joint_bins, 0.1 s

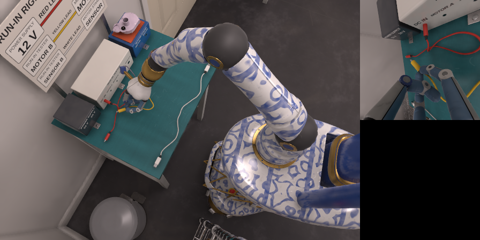R joints 12 42 -5 105 -104 -41 -116, 609 1 87, 43 49 -76, -64 -42 -64, 14, tips 0 28 101, 8 3 145, -8 3 145. Torso joints 539. Base. Camera 291 287 1021, 11 -30 -95, -96 -29 -2

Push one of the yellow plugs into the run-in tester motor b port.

129 125 128 133 138 135 131 0 128 128 128 128 128 128 128 128 128 128 128 128 128
